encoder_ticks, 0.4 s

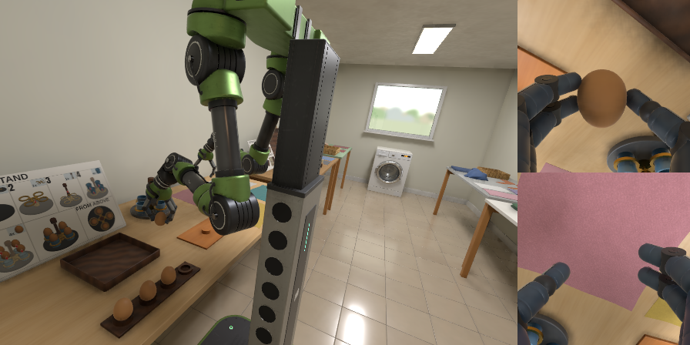R joints 23 11 97 31 -83 130, 555 -356 958, 0 0 -100, -86 -51 0, 61, tips 0 -39 145, 12 39 147, -12 38 146. L joints -22 -27 129 -29 -73 -122, 350 152 929, 7 -12 -99, 85 52 0, 37, tips 0 27 145, 12 -28 146, -12 -27 146. Torso joints 728. Base. Camera -336 763 1381, 42 -87 -26, -88 -46 11
2305,2176,3155,2405,1105,3529,61,0,-39,145,12,39,147,-12,38,146,1793,1743,3511,1723,1223,665,37,0,27,145,12,-28,146,-12,-27,146,728,0,0,2048

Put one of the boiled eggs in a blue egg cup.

2306,2176,3155,2405,1104,3529,61,0,-40,145,12,39,147,-12,39,146,1816,1872,3428,1779,1226,551,23,0,22,144,12,-23,145,-12,-22,145,728,0,0,2048
